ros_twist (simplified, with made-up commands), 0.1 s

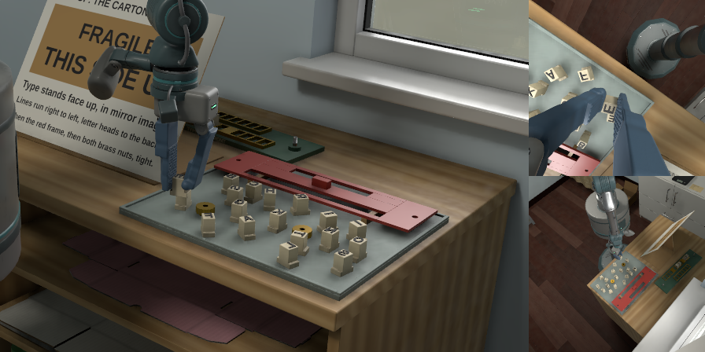R 379 -109 73, 0 0 -100, -58 82 0, 19. Base. Camera -241 -1151 576, 56 74 -37, 81 -58 6

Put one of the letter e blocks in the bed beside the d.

twist: {linear: {x: 0.254, y: -0.026, z: 0.005}, angular: {x: 0.01, y: 0.01, z: -1.18}}
gripper: {position: 0.014}
cmd_vel: {linear: {x: 0.000, y: 0.000}, angular: {z: 0.00}}
